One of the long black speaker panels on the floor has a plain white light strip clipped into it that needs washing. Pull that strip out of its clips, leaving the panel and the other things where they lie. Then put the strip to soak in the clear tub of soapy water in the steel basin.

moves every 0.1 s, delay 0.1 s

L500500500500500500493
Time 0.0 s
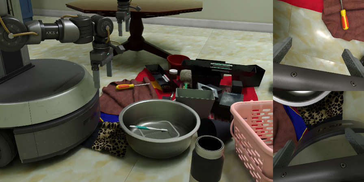C526 R465606489500600500471500404110e402547444 L479592637500600500471500404110e428490644

R500499496 L503500497500499499500
R501496489499500499500 L507501492500497497500
R502493476497500499500 L515504484500494494500
R503488463496500498500 L525507477499492491500
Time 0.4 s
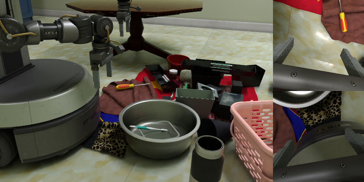C526 R465605484501600498471498404110e401547441 L482593634504600500475501403103e427492643

R504485453495500498500 L534508474499490488500
R503484447494500498500 L539509475500488487500
R504483444493500498500 L543510478500487487500
R504482444493500498500 L547510483499487486500
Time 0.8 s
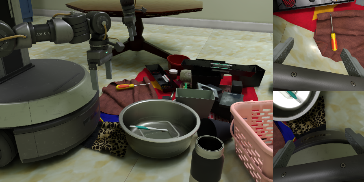C526 R467598463504599490471492405110e397548429 L498597624522598502492504400103e428504637

R505482444494500497500 L548510489499488486500
R504482444494500497500 L548510494499488487500
R504483446493500498500 L548509498500488487500
R504484450494500498500 L545508501500488487500
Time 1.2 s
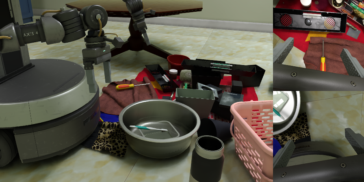C526 R469590440508598481471485406110e394547418 L519601621539592506511502401103e433516628

R503487459495500498500 L537506503500490489500
R502492472 L525504503500493492500
R501495486498500499500 L514502503
R500498495 L504501501500499498500
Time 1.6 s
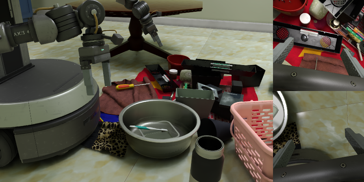C526 R470586427510597477470481406110e393547413 L530603622548587511521500402103e436521622

L501500501
hold
hold
R500501500
R500504500e501504502 L500503500e501502501
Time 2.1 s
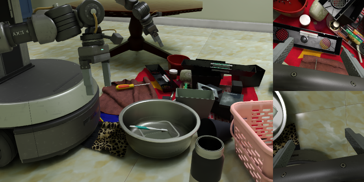C526 R470586427511597476470480407110e393547412 L531604622549587511522500402103e436521622

R500509500e501510502 L500509500e501508501
R500515500e501516501 L500515500e500515500
R500520500e501519500 L500520500e500520499
R500525500e500521499 L500525500e501523498
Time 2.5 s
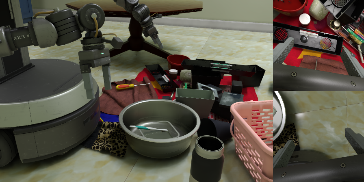C526 R470591427510597476470480407110e393552412 L531608622549587511521500402103e436527622

R500526500e500522499 L500526500e501524498
R500523500e500522500 L500523500e500522499
R500521500e500521501 L500521500e500521500
R500521500e500521501 L500520500e500520500
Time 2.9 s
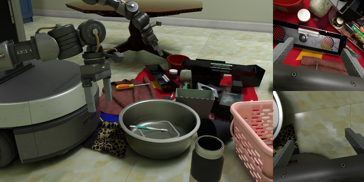C526 R470602427511597476470480407110e393561412 L531619622549587511522500402103e437537621

R500521500e500521500 L500521500e500521500
R500522500e501521500 L499522500e500521500
R500520500e501521500 L499520500e500521500
R500519500e501521500 L500519500e500520500
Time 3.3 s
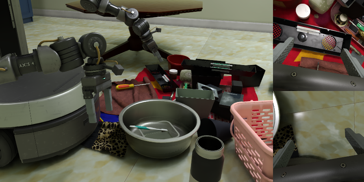C526 R470611427510597476470480407110e393570412 L530628622549587511522500402103e437545621

R500520500e501521500 L500520500e501521500
R500520500e500521500 L500521500e500521500
R500521500e500521500 L500520500e500521500
R500520500e500521500 L500520500e500521500
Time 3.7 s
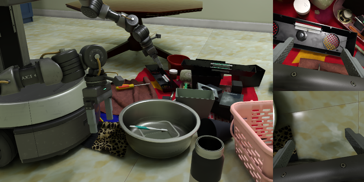C526 R470619427511597476470480407110e393579412 L531637622549587511522500402103e437554621

R500521500e500521500 L500521500e500521500
R500520500e501521500 L500521500e500521500
R500518500e501521501 L500517500e500519502
R500512500e501519502 L500511500e499516503
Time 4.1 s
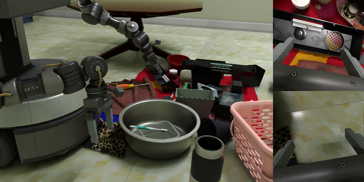C526 R470628427511597476470480407110e393588412 L531645622549587511522500402103e436563621

Re501511501 L500505500
hold
R500501500
L500501500
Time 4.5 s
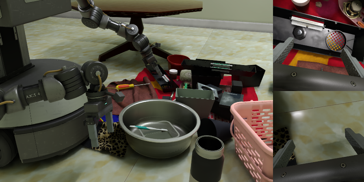C526 R470630427511597476470481407110e393591413 L531647622549586511522500402103e436565622

hold
hold
L503501506
L506502513
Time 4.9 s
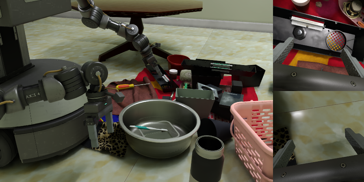C526 R470630427511597476470480407110e393591412 L531648622549587511521500402103e437565622

L512505522
L515511527
L518519522
L517525514
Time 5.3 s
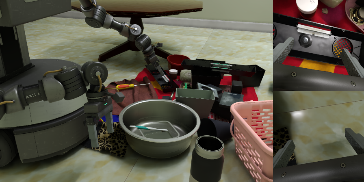C526 R470630427511597476470480407110e393591412 L536651632549587511521500402103e446565620

L512524506
L507519502
L504516500
L502515500
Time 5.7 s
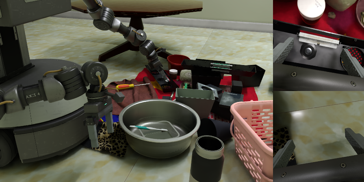C526 R470630427511597476470480407110e393591412 L541660634549586511521500402103e455567613

L501514500
L501511501
L500507500
L500502500
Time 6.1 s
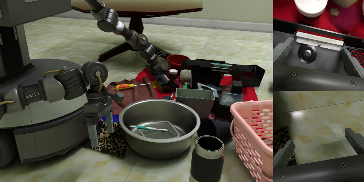C526 R470630427511597476470480407110e393591412 L541665634549586511521500402103e460568609

hold
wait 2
L499501500500500501495
hold
hold
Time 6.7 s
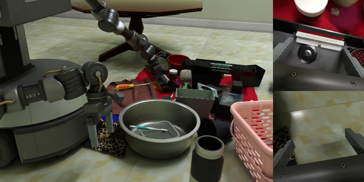C526 R470630427511597476470480407110e393591412 L541665634549587511521500402100e460568609

L499501500500500500495
L499501500500500500495
L499501500500500500495
L499501500500500500495
